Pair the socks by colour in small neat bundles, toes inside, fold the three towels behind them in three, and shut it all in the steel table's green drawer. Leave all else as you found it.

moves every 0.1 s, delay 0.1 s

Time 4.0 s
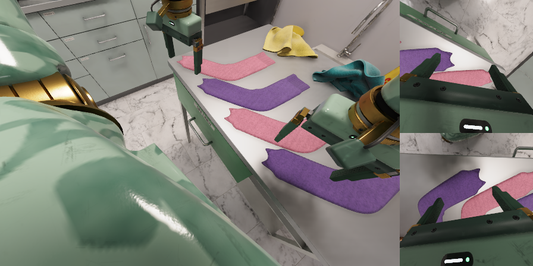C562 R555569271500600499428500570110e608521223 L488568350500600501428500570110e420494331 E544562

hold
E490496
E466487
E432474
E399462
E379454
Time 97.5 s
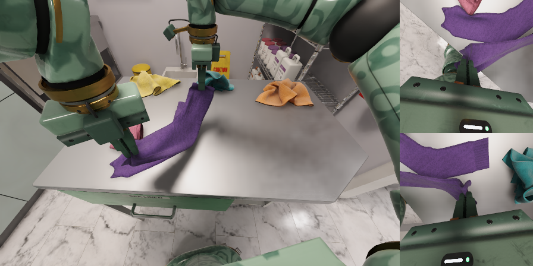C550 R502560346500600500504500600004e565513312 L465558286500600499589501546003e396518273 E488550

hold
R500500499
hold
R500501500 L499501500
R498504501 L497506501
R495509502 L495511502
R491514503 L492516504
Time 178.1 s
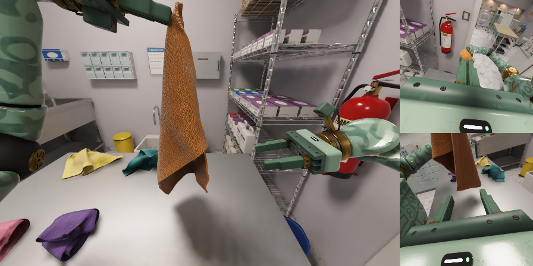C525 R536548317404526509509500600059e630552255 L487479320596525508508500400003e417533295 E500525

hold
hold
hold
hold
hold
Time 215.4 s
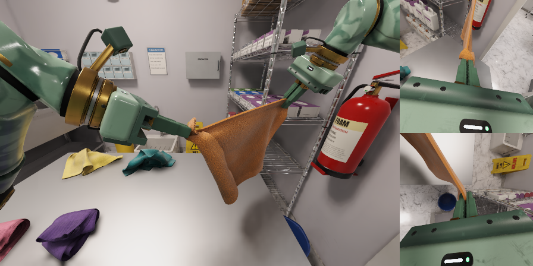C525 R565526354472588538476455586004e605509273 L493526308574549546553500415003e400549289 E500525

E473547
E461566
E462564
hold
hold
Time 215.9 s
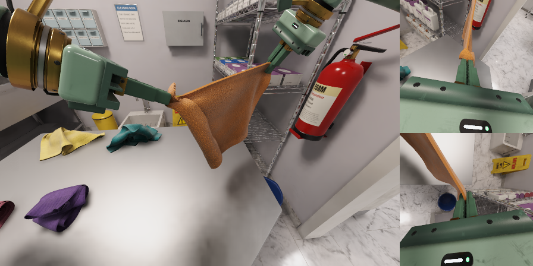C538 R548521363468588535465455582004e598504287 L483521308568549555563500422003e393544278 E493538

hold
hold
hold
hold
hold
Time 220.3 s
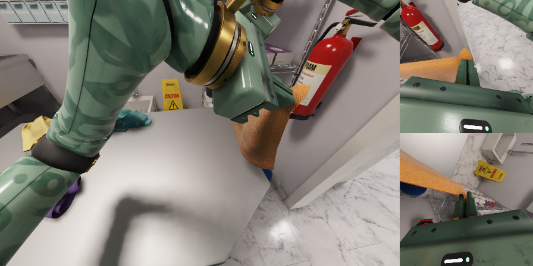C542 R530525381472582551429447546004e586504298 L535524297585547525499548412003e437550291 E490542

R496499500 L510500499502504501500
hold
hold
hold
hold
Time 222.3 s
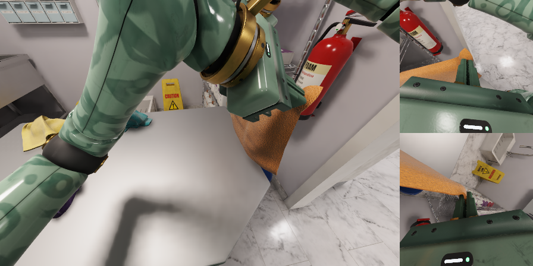C542 R528525381472581552427447543004e585505298 L538525297585548522495550414003e441550291 E490542

hold
hold
hold
hold
hold
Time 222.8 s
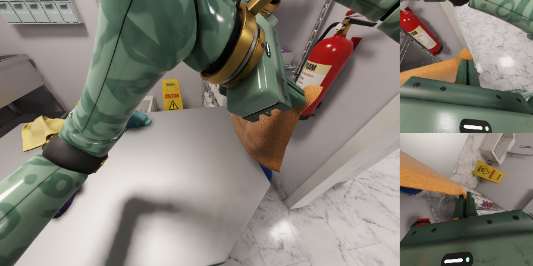C542 R528525381472581552427447543004e585505298 L538525297585548522495550414003e441550291 E490542

hold
hold
hold
hold
hold
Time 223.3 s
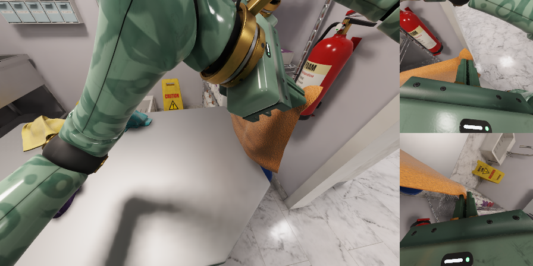C542 R528525381472581552427447543004e585505298 L538525297585548522495550414003e441550291 E490542

hold
hold
hold
hold
hold
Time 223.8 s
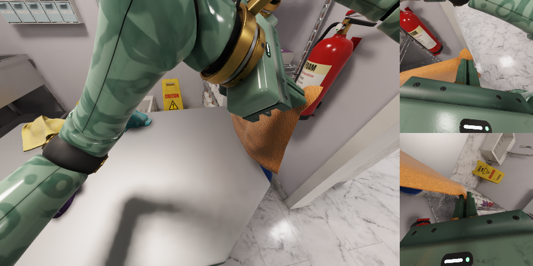C542 R528525381472581552427447543004e585505298 L538525297585548522495550414003e441550291 E490542

hold
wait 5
R496505499 L498505497499500500500
R491511497 L494510496498500500500
R486516496499500500500 L489515495496500500500
R484518495 L487517494495499500500
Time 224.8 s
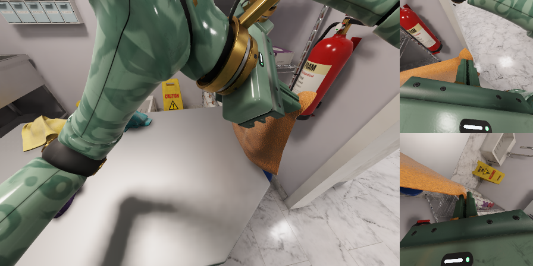C542 R526528380472581551427447543004e585505299 L537528297585548522495548413003e440552291 E490542

R482520495499500500500e496503503 L486519494494499500500
R482520494 L486519494495499500500
R481519494499500500500 L485519494495499502500
R481520495499500499500 L484519494495499503500
R481520495499499499500 L483519494495499504500
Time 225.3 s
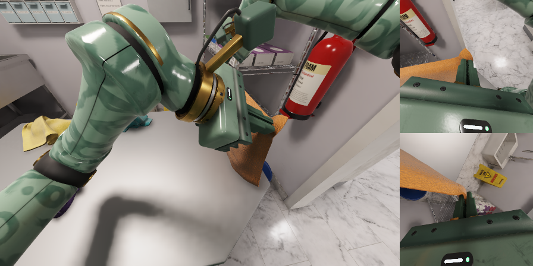C542 R517538378472582549427449544004e583508301 L529538295584551520498540409003e432560289 E490542

R481519495499499499500 L483518494495499504500
R481518495499499499500 L483517494495499504500
R481519495498500499500 L482518494495499504500e485507494
R480519495498500499500 L481518494495499505500
R480519495499500498500 L481517494496499505500
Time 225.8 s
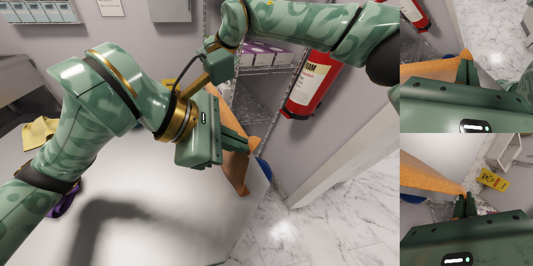C542 R507548375473584546425452545004e578511304 L520548292580558518498533405003e423563286 E490542

R480518495499499498500 L482516494496499504500
R480518495499499499500 L482517494495499504500
R481519495499499499500 L482517494495499504500
R480519495499499499500 L482516495495499505500
R480518495499500499500 L481515494495498505500
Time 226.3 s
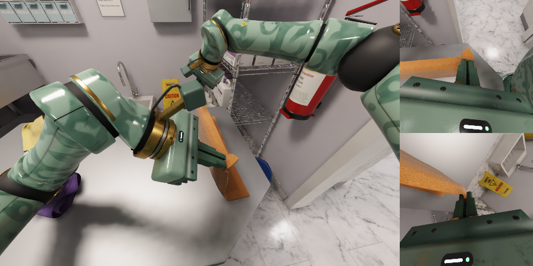C542 R496559373475586544423455545004e570514306 L510556290575565516499525403003e413566282 E490542

R480518495499500499500 L481514494495497505500
R481517495499499499500 L482514494495497505500
R481518495499499499500 L482514495495497505500
R481518494499499499500 L482514494494496505500
R480518494499499498500 L481513494494496505500e486501491
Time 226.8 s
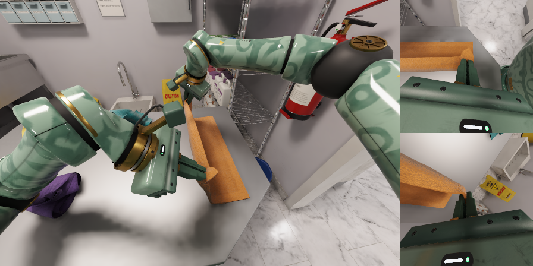C542 R486568370476588541421458545004e561518309 L500564288568572514503517402003e404565278 E490542

R480517495 L481513494495496505500e486501491
R480518495500499499500 L481513494495496505500
R480518495499498499500 L482512494495496505500
R480517494 L482512495495496505500
R480516494499499499500 L483512495495496505500
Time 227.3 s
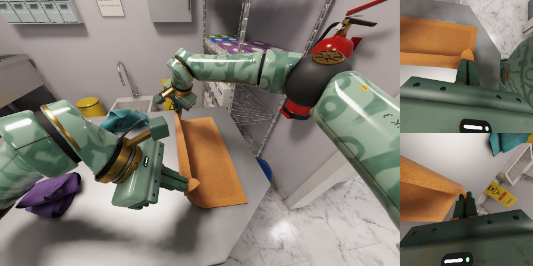C542 R476578367477589539419461544004e551523309 L490571285560579513509509401003e396565273 E490542

R480516494500499498500 L483513495495496505500
R479516494500500498500 L483512495495495505500
R478515494 L483512495495494506500
R480513495500500499500 L485510495496495506500
R483512496 L487509496497496505500
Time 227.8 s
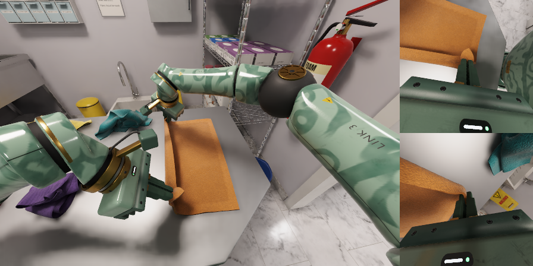C542 R465586365480590538418463544004e540528308 L481578283551585511518502402003e390563268 E490542

R486509496 L490507497497496504500
R489506497 L493505497498497503500
R494503498500500500500 L496502497499498502500
L499501498
hold
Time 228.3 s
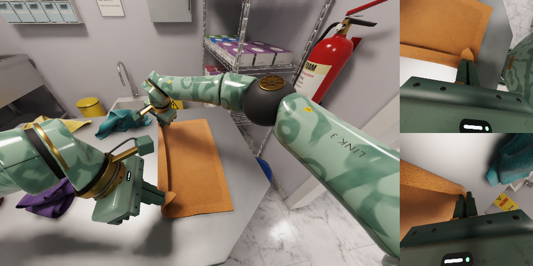C542 R459590363480591537417464544004e532532306 L477581282546588512523501403003e387561266 E490542

hold
R500499500500501500508
L500499499
R500499500500500500511
hold
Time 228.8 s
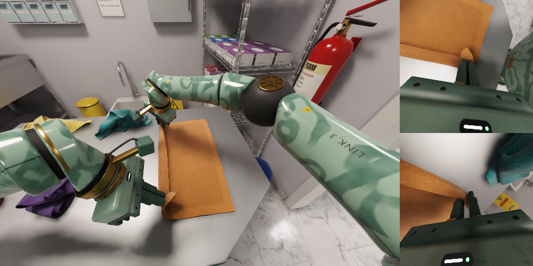C542 R459590363480591537418464544022e532532306 L477581282546588511523500403003e387561266 E490542

R500500500501500500511
R500500499
R500499499500500500500
hold
hold
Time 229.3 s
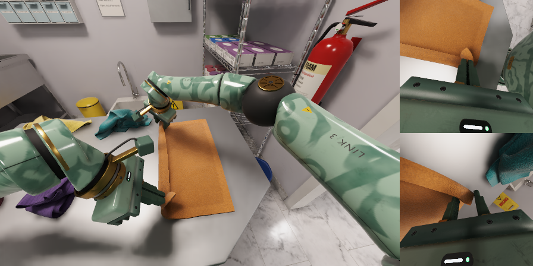C542 R459590363480591538418464544034e532532306 L477581282546588511523500403003e387561266 E490542

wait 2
R502486496
R504472491500500500503
R507463486499501500500
R510465481498503500500
R514472479495509501500
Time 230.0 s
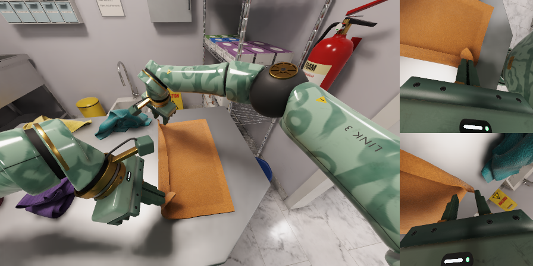C542 R460581360481591537418464544037e535525306 L477581282546588511523500403003e387561266 E490542

R518481477492515502500
R522486475491517502500
R526488473491518502503
R530490472490518502500
R533492471490518502500
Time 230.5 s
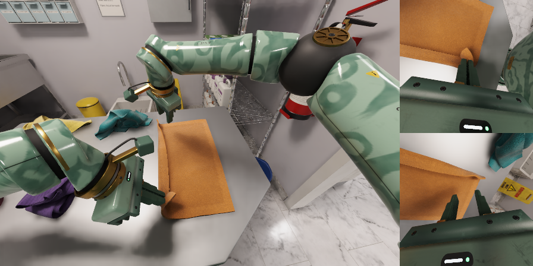C542 R470571348486594531433468567040e546515306 L477581282546588511523500403003e387561266 E490542

R534494471491517502500
R533496472492515502500
R528498477493512501500
R522499482495509501500
R512500490497506500500
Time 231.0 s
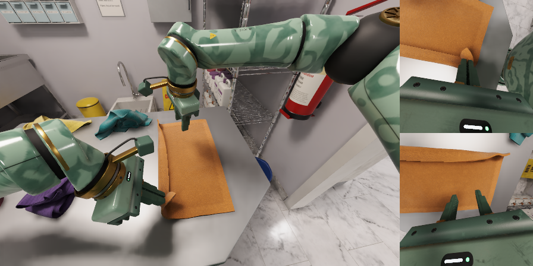C542 R486568335489597520455477586040e563510306 L477581282546588511523500403003e386561266 E490542

R505500496
hold
hold
hold
R506499494498504500500
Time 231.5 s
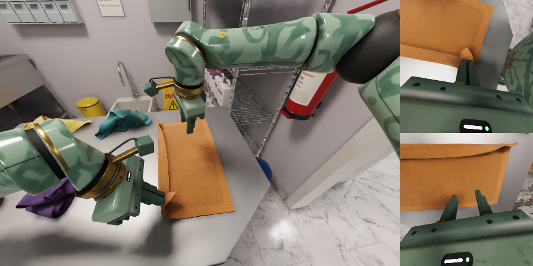C542 R490568332490598518460479589040e566510306 L477581282546588511523500403003e387561266 E490542

R512500487497509500500
R518501481496514500500
R521502476496517500500
R522503474495519500500
R522504473494519499500
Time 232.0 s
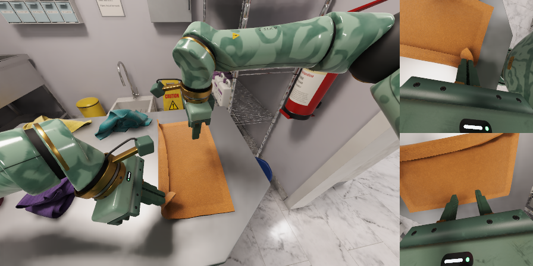C542 R496569325493599515476484596040e571510305 L477581282546588511523500403003e387561266 E490542

R520505472494518499500
R519505471494518499503
R517506470495518499500
R516507470495519499500
R515509469494519500500
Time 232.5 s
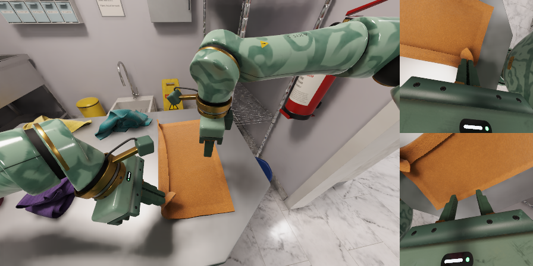C542 R506571310498600507510493599043e580511303 L477581282546588511523500403003e387561266 E490542

R514510468494519500500
R513512468496518500500
R511516468497517499500
R509522470498516500500
R508527472499514500500
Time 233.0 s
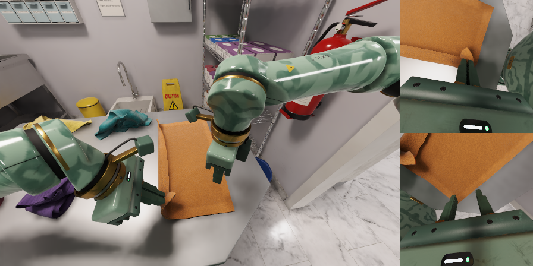C542 R513577294500600500542500591043e585516304 L477581282546588511523500403003e387561266 E490542

R507525476499511500500
R504519482499508500500
R502511490500505500500
R501504496500502500500
hold
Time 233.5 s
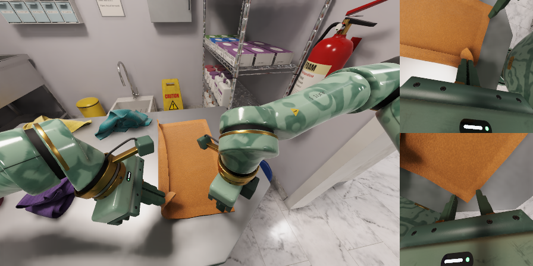C542 R516588284499600500558501582043e585523306 L477581282546588511523500403003e387561266 E490542

hold
hold
R500503500
R500507500
R500509500500500499500
R500508500
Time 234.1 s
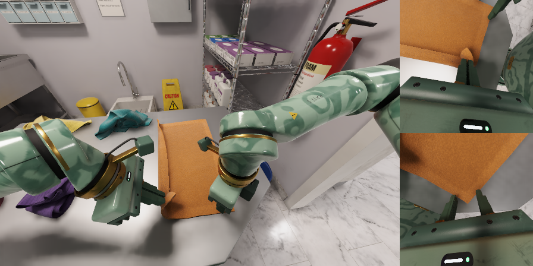C542 R516590284499600499558501582043e585524306 L477581282546588511523500403003e387561266 E490542

hold
R500501499501500500500
hold
hold
hold
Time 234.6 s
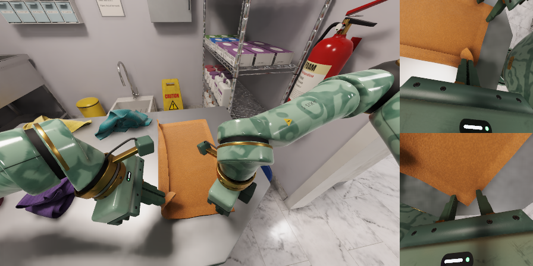C542 R516592284500600500558500582043e584525307 L477581282546588511523500403003e387561266 E490542

R500501500
R500502500
R500502499
R501502499
R501502499500500500497
R500502500
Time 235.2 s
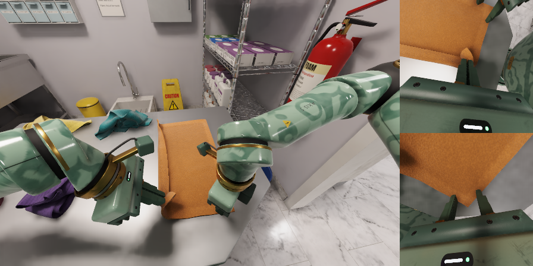C542 R516593284500600500558500582043e584526307 L477581282546588511523500403003e387561266 E490542

R500502500
R500502500
hold
hold
R500502500
R500502500500500500503
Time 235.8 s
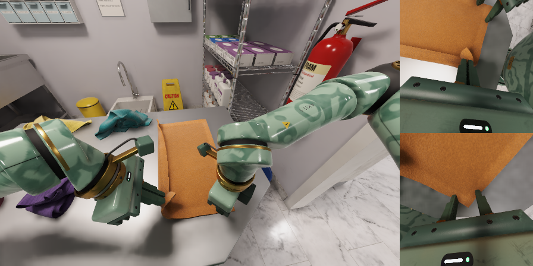C542 R516594284500600500558500582040e584526307 L477581282546588511523500403003e387561266 E490542

hold
R500502500500500500497
hold
hold
hold
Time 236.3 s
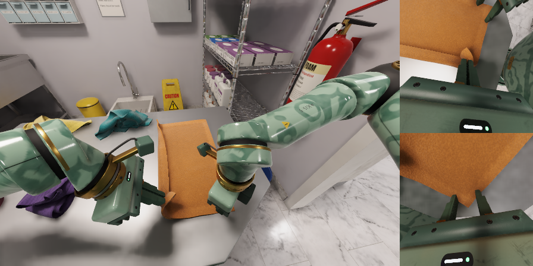C542 R516594284500600500558500582040e584526307 L477581282546588511523500403003e387561266 E490542

hold
R500502499500500500496
hold
hold
hold
R500502500500500500494
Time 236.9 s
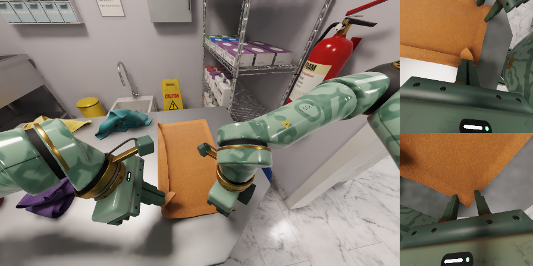C542 R516594284500600500558500582036e584526307 L477581282546588511523500403003e387561266 E490542

hold
hold
hold
R501502499500500500494
hold
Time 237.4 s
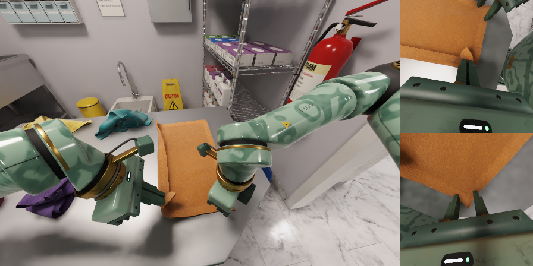C542 R516594284500600500558500582024e584526307 L477581282546588511523500403003e387561266 E490542

hold
hold
R500502500500500500493
hold
hold
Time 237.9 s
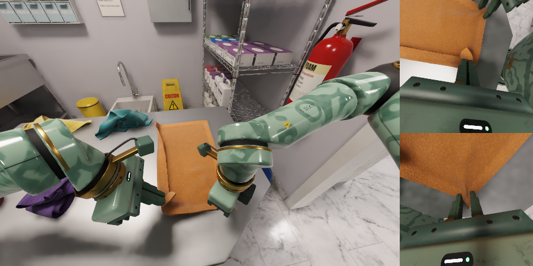C542 R516594284500600500558500582017e584526307 L477581282546588511523500403003e387561266 E490542

hold
R500502500500500500494
hold
hold
hold
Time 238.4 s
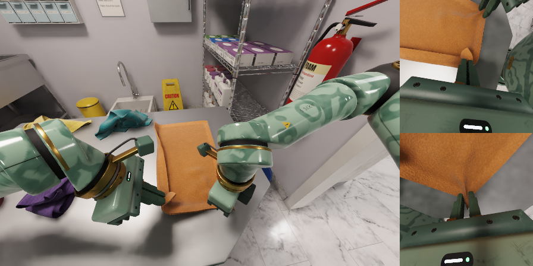C542 R516594284500600500558500582012e584526307 L477581282546588511523500403003e387561266 E490542

R501502499500500500496
hold
hold
hold
hold
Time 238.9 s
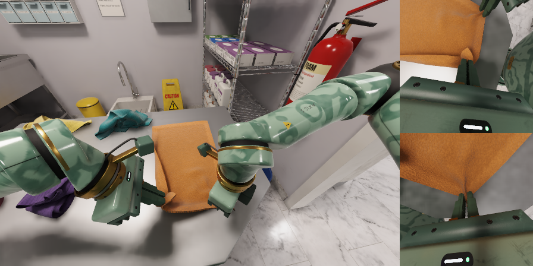C542 R516594284500600501558500582007e584526307 L477581282546588511523500403003e387561266 E490542

hold
hold
hold
hold
hold
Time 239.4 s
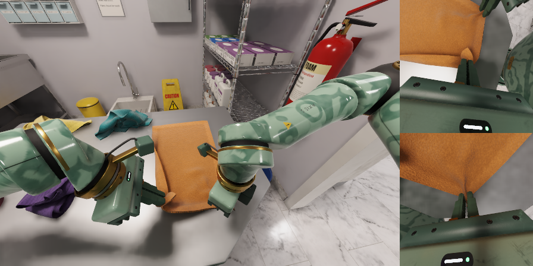C542 R516594284500600501558500582007e584526307 L477581282546588511523500403003e387561266 E490542

hold
hold
hold
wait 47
L499500499499500501500
L497501498497500502500
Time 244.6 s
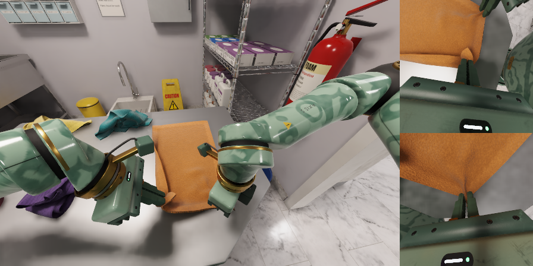C542 R516594284500600501558500582007e584526307 L477581282546588511523500403003e387561266 E490542

L495501498496500502500
L494502498495500502500
L494502497495500503500
L494502497496500503500
L493501497496499503500
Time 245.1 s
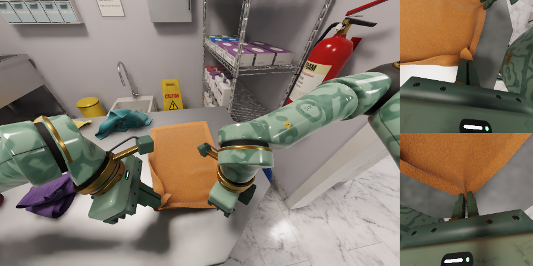C542 R516594284500600501558500582007e584526307 L475582281542591504523494403003e386560266 E490542

L493501497496499503500
R500500500500500500500 L500499500500500500500
L502499501500500500500
hold
R501500499500500500495
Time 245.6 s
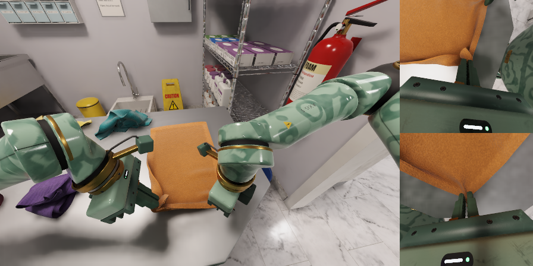C542 R516594284499600501557500582007e584526307 L474582281540591502524492403003e385558266 E490542

hold
hold
hold
hold
R500495501499501501500 L499499499496497502500
R499489502499501503500 L498498498494494502500
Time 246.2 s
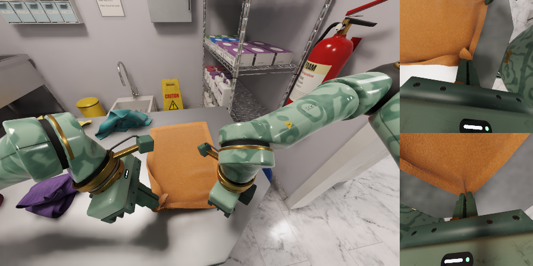C542 R516593284499600500557500582004e584526307 L474582281540592502524491403003e385558266 E490542

R499483502498501506500 L497497499493491502500
R498480502497502507500 L496497498491489503500
R498480504496502507500 L496496499490488503500
R498483505496502507500 L497495499491488503500
R498485505496503506500 L497494501492487502500
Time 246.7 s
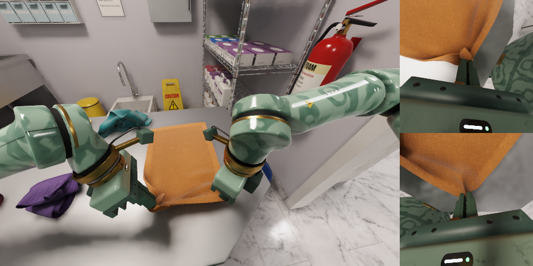C542 R515584285488599496559511580004e591525304 L472581280537593495542478412003e385553267 E490542

R498487506497503505500 L497494502493485501500
R497488507496503504500 L497493504495484501500
R497490507496503504500 L497492505496484501500
R497491508496503504500 L497492507496484501500
R497492509496503504500 L497492508496483501500
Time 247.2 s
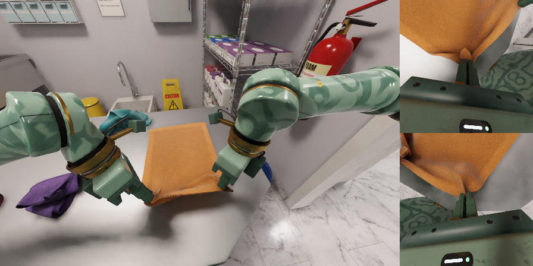C542 R514578289479597490562521576004e597526301 L471577282537593495564471429003e384548267 E490542

R497492510496503504500 L497493509496483501500
R497493511496503503500 L497494510496483501500
R497495511495502502500 L497495511495483500500
R497495511495502501500 L497495511495483500500
R497495513495502501500 L497496512495484500500
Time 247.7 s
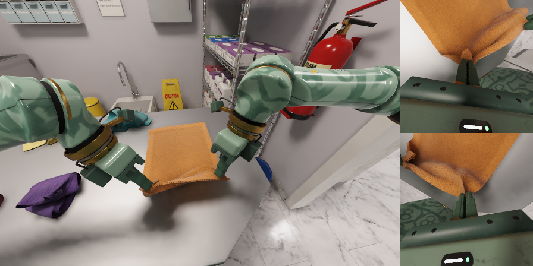C542 R512575295474595483564530571004e599528301 L469574288537593499583466455003e383543266 E490542

R497495514495502501500 L497497513495484501500
R497496515495502501500 L497497514495483500500
R497497515495502500500 L497497514495483500500
R497497515495502500500 L497498515495484500500
R497498515495502501500 L497499515495484501500
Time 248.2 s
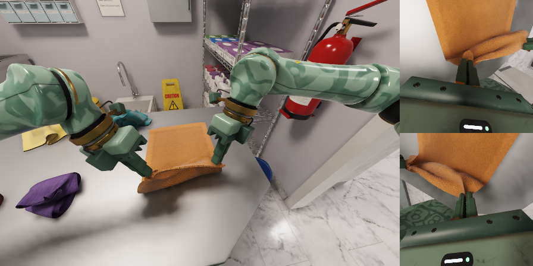C542 R510573303472593475566537565004e597529302 L467573295537593501592464484002e383540266 E490542

R497500515495502501500 L497500515495483501500
R497501515495502500500 L497501514495483501500
R497502515496501499500 L497503514494484501500
R497504515496501499500 L497504515494484501500
R497506515496502499500 L497506516494484501500
